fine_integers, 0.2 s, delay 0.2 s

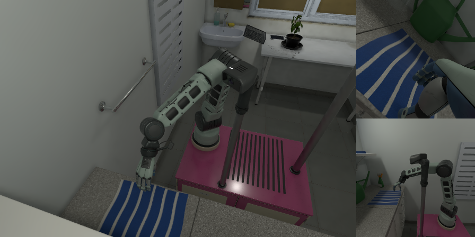R 385 507 954, 0 -1 -100, -8 100 -1, 55, tips 13 6 105, 18 73 106, 3 73 105, -10 74 102, -23 75 92. Camera 141 909 1701, 23 -71 -67, -95 -30 0
38452,50701,95411,1213,-31382,194,5484,1272,553,10469,1767,7267,10554,338,7327,10531,-1048,7376,10222,-2345,7505,9170

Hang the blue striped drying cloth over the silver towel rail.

38118,52495,89802,1082,-31359,50,5505,1281,527,10469,1764,7283,10553,337,7393,10530,-1050,7361,10222,-2344,7522,9210
